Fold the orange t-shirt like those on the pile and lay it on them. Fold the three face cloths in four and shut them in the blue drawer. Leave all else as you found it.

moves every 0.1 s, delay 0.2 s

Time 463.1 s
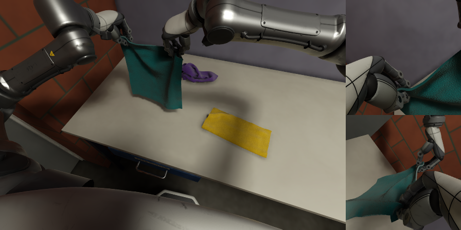C555 R505570362513593535405501531000t518549631i523565636m506562635r488556632e605540310 L457570379513593535468537413000t519450632i529441636m506441635r489447631e372575305 E512555

R513510523501501500500t502523488 L514501527t503474486
R513510522t502523488 L513502526501501499500t503474486
R512510519501502500500t502523488 L512502522501502499500t503474486
R509510515501502500500t502523488 L509503518502502500500t503474486
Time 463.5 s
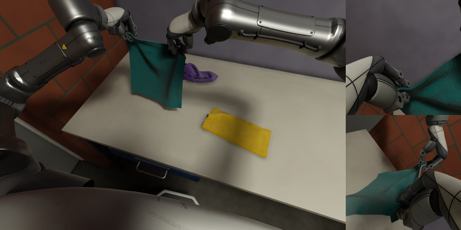C555 R510575371513593535405501533000t518549631i524565636m506562635r488556632e605542309 L462572391514593535467538414000t519450632i529441636m506441635r489447631e379577312 E512555

R508510512502502499500t502523488 L508503516t503474486
R507510510t502523488 L507504513501501499500t503474486
R506510508501502500500t502523488 L506505510501502499500t503474486
R505510506t502523488 L504505507t503474486
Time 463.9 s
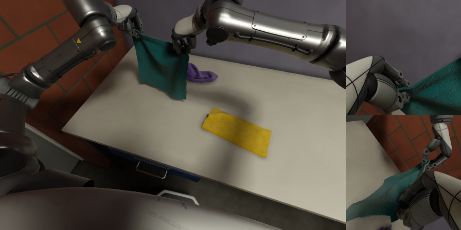C555 R513579377515592536406502535000t518549631i524565636m506562635r488556632e605546309 L465573398515592536465539415000t519450632i529441636m506441635r489447631e384578316 E512555

R503510503501501500500t502523488 L503505505502501500500t503474486
R502510501501501500500t502523488 L502506502501501500500t503474486
R501510498t502523488 L501506499t503474486
R499510494500501500500t502523488 L499507494500501500500t503474486
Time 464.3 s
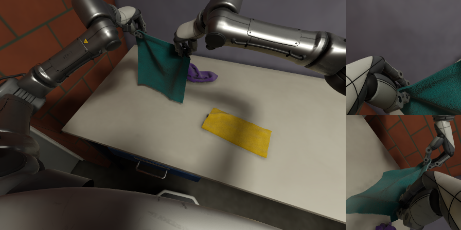C555 R514584380516592537407501537000t518548631i524565636m506562635r488556632e605549309 L467576402516592537463540416000t519450632i529441636m506441635r489447631e385580316 E512555

R497511489t502523488 L496508489t503474486
R495510484499500500500t502523488 L494509484499500500500t503474486
R493510481499500501500t502523488 L493510481t503474486
R493510480499500501500t502523488 L492511480499500501500t503474486
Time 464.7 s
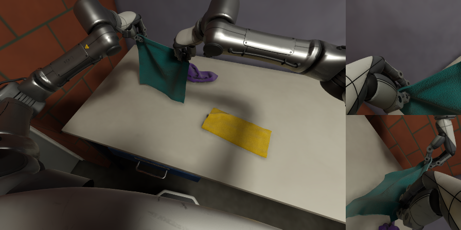C555 R513589377516592536407501538000t518548631i524565636m506562635r488556632e605552308 L466580399516592536463540416000t519450632i529441636m506441635r489447631e382583312 E512555

R493511480498500501500t502523488 L492511480498500501500t503474486
R493510481t502523488 L493510481498500501500t503474486
R493511481498500500500t502523488e498506500 L494510482498500501500t503474486
R494510482497500501500t502523488e498505500 L493510483498500501500t503474486
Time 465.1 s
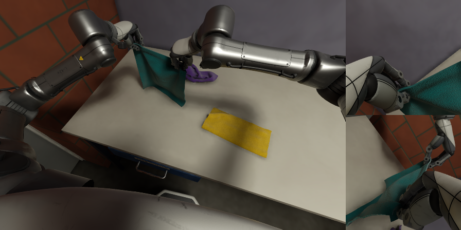C555 R510593370515593534407501538000t518548631i524565636m506562635r488556632e606557308 L462585391516593534463538415000t519450632i529441636m506441635r489447631e377585306 E512555

R494510481497500501500t502523488 L493510482497500501500t503474486
R494511481498500501500t502523488 L493511481497500502500t503474486
R493511482498500501500t502523488 L493511481497500502500t503474486
R493511482497500501500t502523488 L494510482497500501500t503474486
